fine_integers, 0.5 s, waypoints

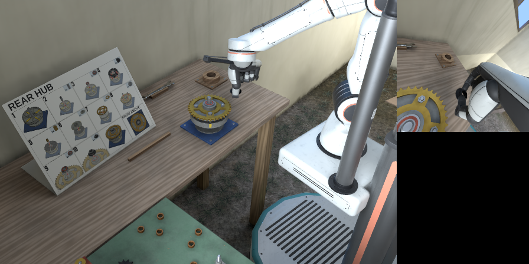R 437 152 91, 3 -2 -100, 65 -76 3, 7, tips 25 47 154, 25 87 156, 9 64 89, -14 61 80, -31 59 72. Base. Camera -481 1053 957, 61 -47 -64, -62 -78 -1
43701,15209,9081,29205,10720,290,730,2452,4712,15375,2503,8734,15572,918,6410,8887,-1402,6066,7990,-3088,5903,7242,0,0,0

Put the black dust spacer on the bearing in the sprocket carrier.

42404,24896,14410,29400,10401,40,0,2462,4940,15284,2543,8499,15482,921,6412,8877,-1417,6033,8008,-3033,5899,7238,3,3,0
